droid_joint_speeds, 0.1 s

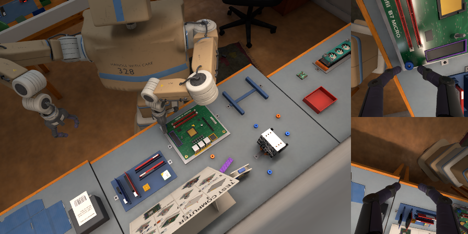R joints 139 51 -123 129 -77 26 27, 309 -331 992, 0 0 -100, -71 70 0, 38, tips 0 -28 146, 0 27 147. L joints 101 -3 -108 116 -69 0 42, 258 56 843, 0 -1 -100, 97 26 0, 35, tips 0 25 146, 0 -26 147. Torso joints 469. Base. Camera 762 171 1866, -47 -4 -88, 6 99 -8

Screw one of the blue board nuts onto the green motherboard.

[0.00, 0.00, 0.00, 0.00, 0.00, 0.00, 0.00, 0.70, 0.000, 0.000, 0.000, 0.000, 0.000, 0.000, 0.04, -0.05, -0.05, 0.01, -0.01, 0.07, -0.47, 0.76, 0.000, -0.013, 0.001, 0.000, 0.000, 0.000, 0.000, 0.000, 0.000, 0.00]
